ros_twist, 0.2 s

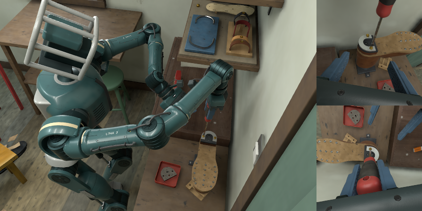R 549 -56 372, -6 -2 -100, -10 99 -2, 32. L 481 -3 281, 69 -45 -57, -54 -84 0, 76. Base. Camera 367 -731 1186, -1 65 -76, 100 2 0

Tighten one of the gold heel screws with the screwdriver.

right_twist: {linear: {x: 0.000, y: 0.000, z: -0.027}, angular: {x: 0.00, y: 0.00, z: 0.00}}
right_gripper: {position: 0.000}
left_twist: {linear: {x: 0.000, y: 0.000, z: 0.000}, angular: {x: 0.00, y: 0.00, z: 0.00}}
left_gripper: {position: 0.076}
cmd_vel: {linear: {x: 0.000, y: 0.000}, angular: {z: 0.00}}
